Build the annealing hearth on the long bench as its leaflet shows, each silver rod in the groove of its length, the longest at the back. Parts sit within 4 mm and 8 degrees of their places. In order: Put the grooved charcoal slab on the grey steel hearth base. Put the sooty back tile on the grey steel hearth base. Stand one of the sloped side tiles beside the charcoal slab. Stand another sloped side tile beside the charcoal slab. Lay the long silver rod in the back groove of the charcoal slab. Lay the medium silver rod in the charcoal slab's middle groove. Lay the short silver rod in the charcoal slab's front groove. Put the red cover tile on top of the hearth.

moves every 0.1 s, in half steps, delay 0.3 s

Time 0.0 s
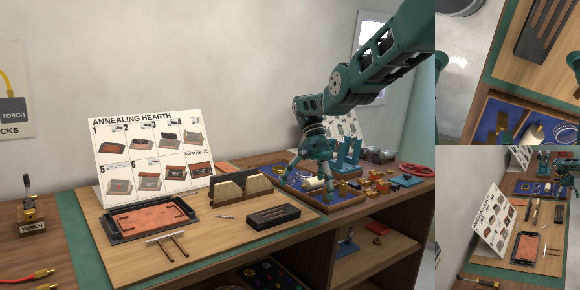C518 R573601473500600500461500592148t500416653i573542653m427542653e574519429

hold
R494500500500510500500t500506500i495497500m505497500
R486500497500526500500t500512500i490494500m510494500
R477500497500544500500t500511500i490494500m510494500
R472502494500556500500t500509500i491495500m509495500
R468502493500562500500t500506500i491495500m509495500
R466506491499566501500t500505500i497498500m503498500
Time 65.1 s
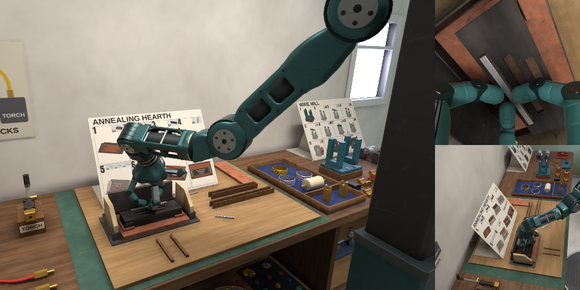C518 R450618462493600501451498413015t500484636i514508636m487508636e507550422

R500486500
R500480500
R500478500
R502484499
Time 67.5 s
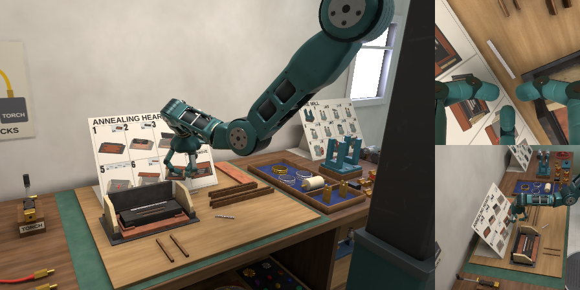C518 R475610501496600507453504412022t500481637i517510636m483510636e519552439

hold
hold
hold
R497512500500492500500
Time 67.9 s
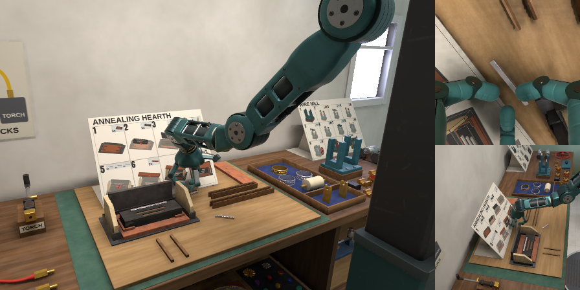C518 R476621503496600508450505413022t500481637i517510636m483510636e518550440

R494522499500488500500
R494528499500490500500
R496526501
R498522501
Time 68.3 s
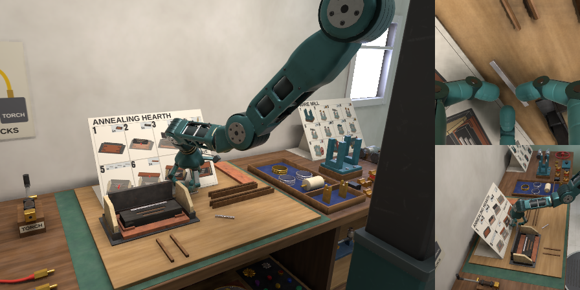C518 R476623503495600508453505412022t500481637i517510636m483510636e518550440

R500516500t500503500i498499500m502499500
R502512499t500506500i496498500m504498500
R500508500i496498500m504498500
Rt500505500i496498501m504497500
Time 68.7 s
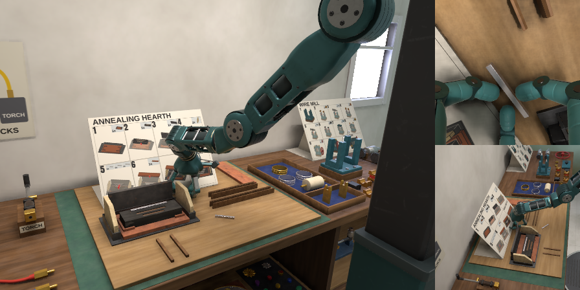C518 R475627503495600508456505410022t500481637i517510636m483510636e516549441

Ri497498501
Rt500500499i499500500m502499499
Rt500502498i496498498m504498497
Rt500504496i493496496m506496495
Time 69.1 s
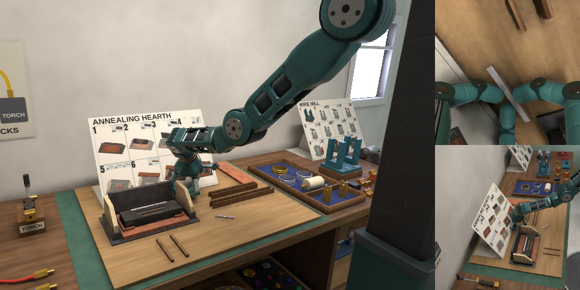C518 R476628503495600508456505410011t500487637i513508636m488507637e516548442

Ri493496496m506496495
Rt500504497i492496496m506497496
Rt500504498
R501500502
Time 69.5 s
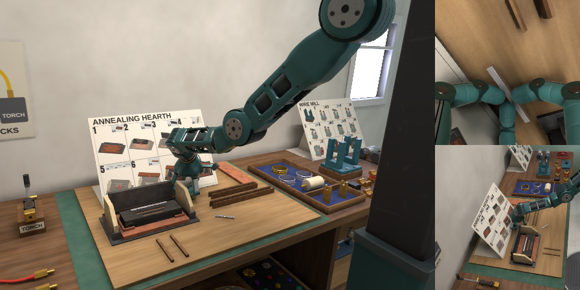C518 R475629503495600508456505410008t500489635i513507635m490506635e516548442

R500496500
R500490500
R500484500
R500478500t500500499i494497497m502499499
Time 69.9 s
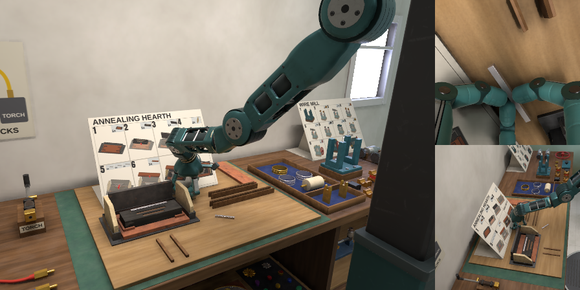C518 R475628503495600508456505410006t500491634i513508636m492505634e516549441

R502476499t500499500
R500476500
R500480500
R500486500t500501500m502499498
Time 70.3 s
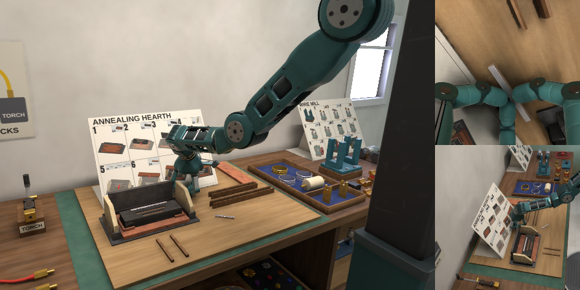C518 R475625503495600508456505411006t500490634i513508636m492505634e518550440

hold
hold
hold
R497472500500504500500i495497497
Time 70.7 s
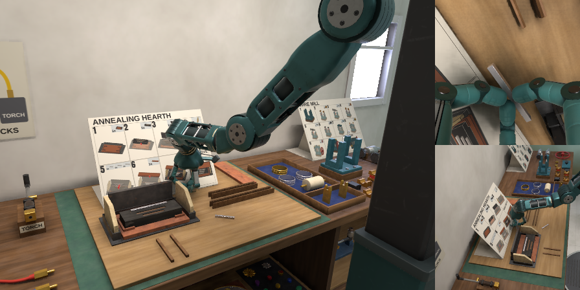C518 R475621503495600508456505410007t500490634i513508636m492505635e518551439

R496444495500510500500
R490420480501512502500
R482418459501510502500t500501499i494497496
R468432434m503498497
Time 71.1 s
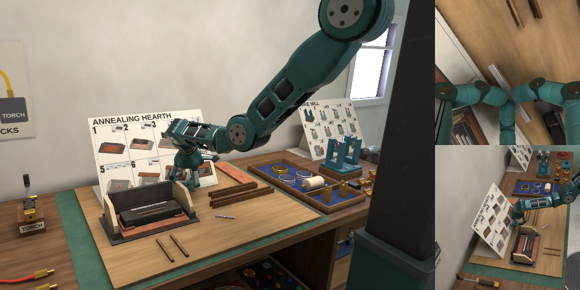C518 R475618503495600508454505411006t500490635i513508636m492505635e518551439

R457456412500500500500t500502499i493496496
R450478400500498500500
R448494397501496502500
R448504394501494502500
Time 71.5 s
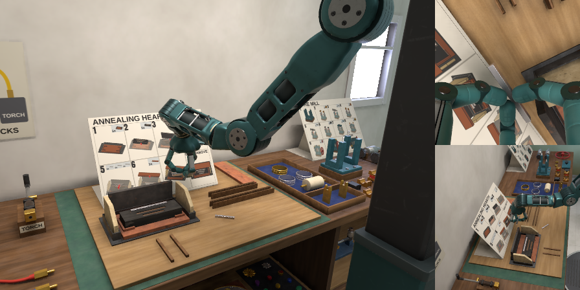C518 R470603493495599509449505414006t500490634i513508636m492505635e517554432

R449510396500494503500t500501499i494496496
R455528406m502499498
R461548422498498501500i494497496
R474560449500502503500
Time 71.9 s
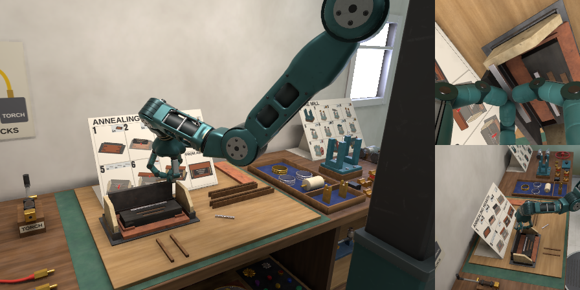C518 R459602472493599511452506413006t500490635i513508636m492505635e514555422

R486560475500506503500
R497540492
R499514498
hold
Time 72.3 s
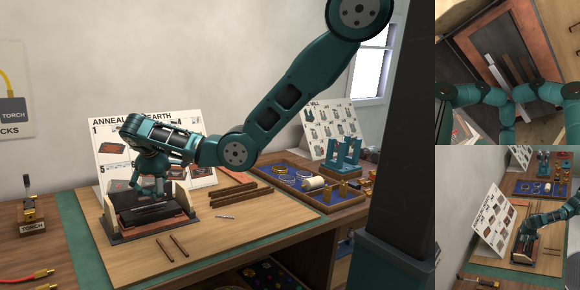C518 R452612458492599511452505413006t500490634i513508636m492505635e511555417

hold
R502502499500500497500
R503502500502500493500
R501502502
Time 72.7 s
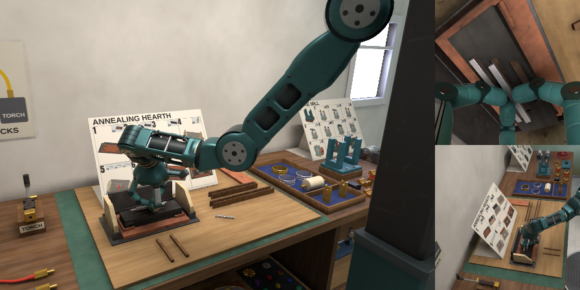C518 R452615458492599511450505413006t500490634i513508636m492505635e511555417

R500504500500500497500i495497497
R502508499
R500506500
R500506500
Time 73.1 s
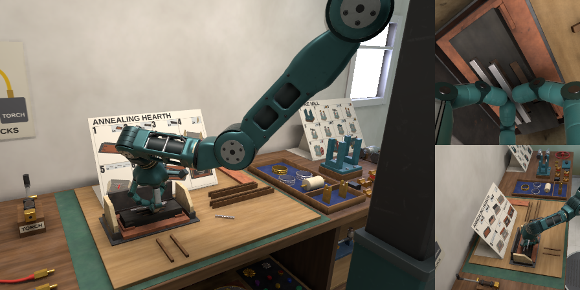C518 R452616458495599512450507414006t500490634i513508636m492505635e510554417

hold
R500502500
hold
hold
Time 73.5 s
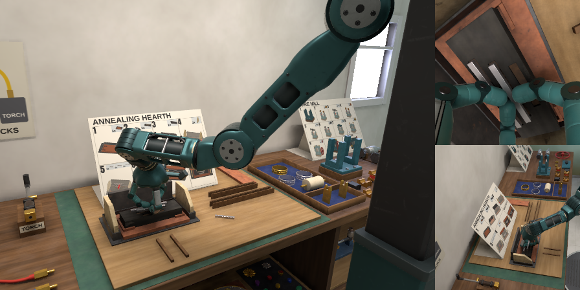C518 R453617458495599511450507414006t500490634i513508636m492505635e510554417

R500502500t500499500m501499499
Rt500496501i498499499m498501501
Rt500493502i501501500m494503502
Rt500493502i502501501m494504502
Ri503502501m494504502
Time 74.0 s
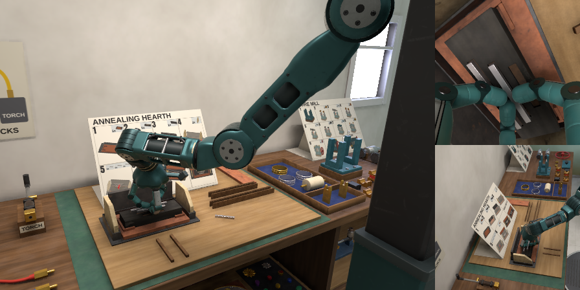C518 R453617458495599511450507414007t500489635i513508636m491505635e509554418

Rt500496501m495503501
R501498502t500497501m495503501
R501492502
R501484502m498501502
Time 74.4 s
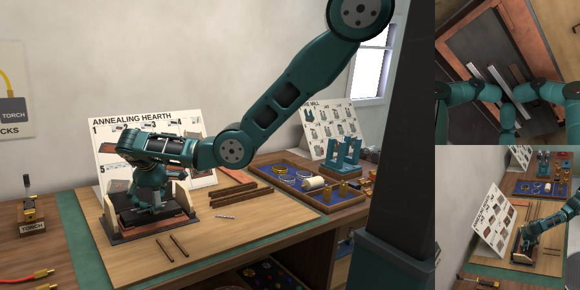C518 R452617458495599511450507414017t500483636i515509636m486508636e510554417

R500478500t500501500m501499501
R500480500m502499500
hold
R500496500
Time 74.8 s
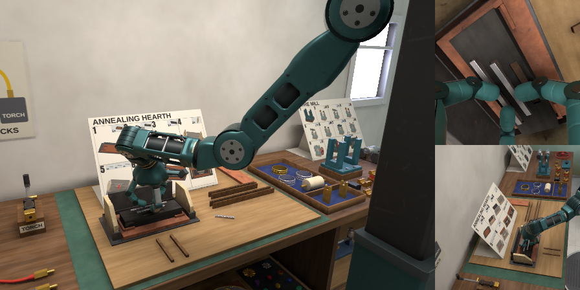C518 R453614458495599511450507414021t500481637i516509637m483510637e510554417

hold
hold
R525488504499494498500t500496500i503502500m497502500
R553476508498488497500
R581466512496482495500
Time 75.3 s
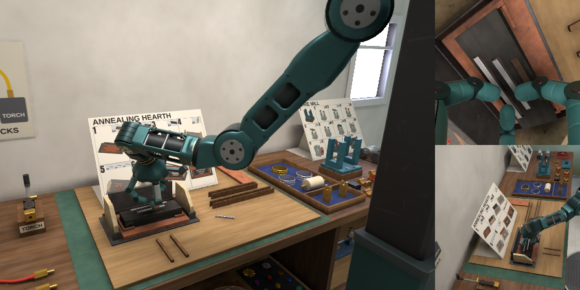C518 R453613458495599511450507414020t500482637i516509637m484509637e510554417

R595464514495478494500
R609474516495476494500
R613492518495476494500
R613516518495478494500
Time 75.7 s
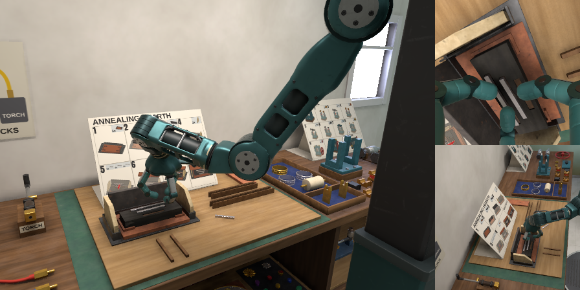C518 R469606460497600508463506407027t500478637i519511637m481511637e523562416

R609536516494480495500
R601554515495482496500
R591562515495486496500
R577556513496490498500
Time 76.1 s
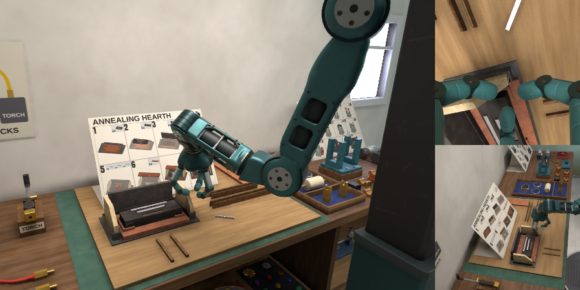C518 R490609463499600504476504403027t500478637i519511637m481511637e542568412

R559544509497494500500
R534526505
hold
hold
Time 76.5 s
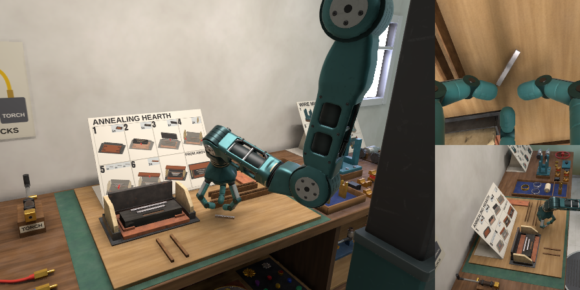C518 R506620465500600500484500401027t500478637i519511637m481511637e554570407

hold
R498510501
R498522501
R500528500
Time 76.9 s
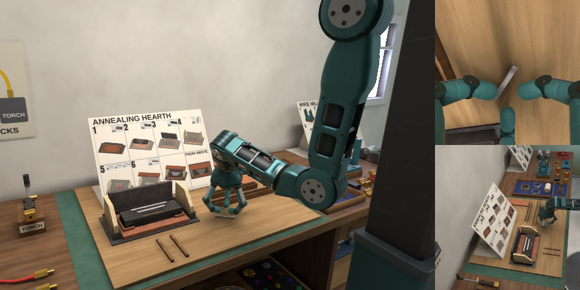C518 R507621465500600500484500401027t500478637i519511637m481511637e555571406

R500526500
R500522500
R500518503t500504500i497498500m503498500
R501512502t500506500i495497500m505497500
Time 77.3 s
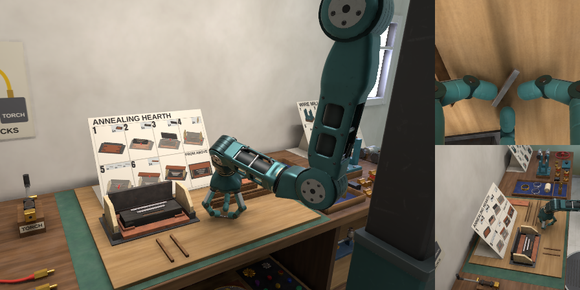C518 R507627465500600500484500401027t500478637i519511637m481511637e555571406

R500506500
Rt500504500i495497500m505497500
Rt500504500i495497500m505497500
Rt500504500
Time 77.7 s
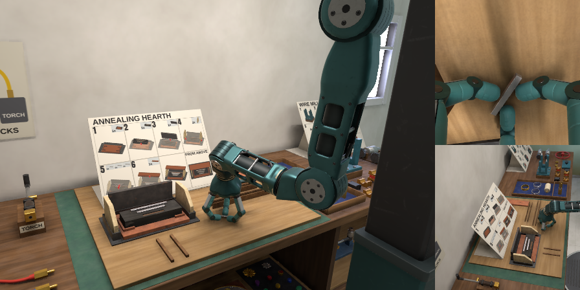C518 R507628465500600501484501401018t500483637i515509637m485509637e555571406

Rt500501498i498499498m502499498
Rt500502497i496498496m504498496
Rt500504496i494497495m506497495
hold
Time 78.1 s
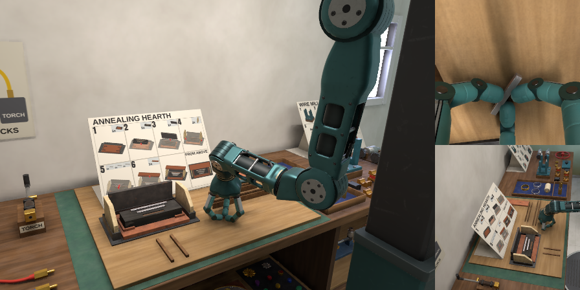C518 R507628465500600501484501401011t500486637i512507637m488507637e555571406

Rt500504498i495497497m505497497
R500498500
R501494502
R501488502
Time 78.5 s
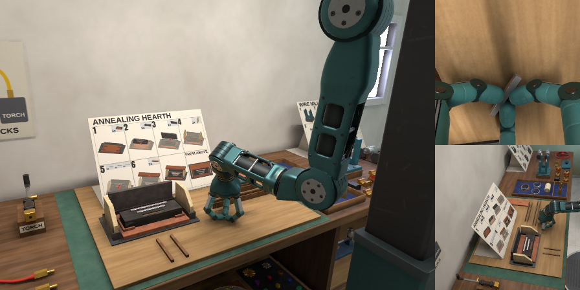C518 R507629465500600501484501401008t500486635i510506634m490506634e555571406

R500482500
R499478498
R499476498
R500476500
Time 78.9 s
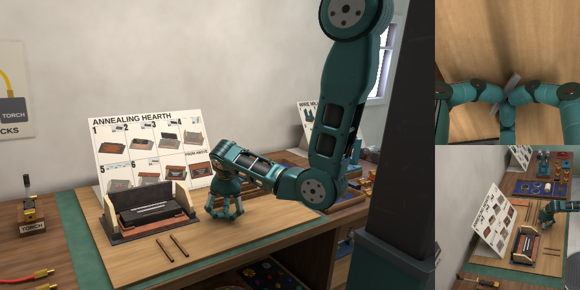C518 R507627465500600501484501401007t500485636i509505634m491505634e555571406

R500480500
R498486501
hold
R500500500
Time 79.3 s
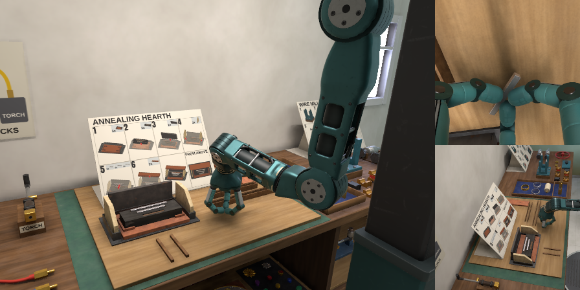C518 R507622465500600501484501401006t500485636i509505634m491505634e555571406

hold
R497498500500498500500
R481484494500488500500
R459468488500478503500
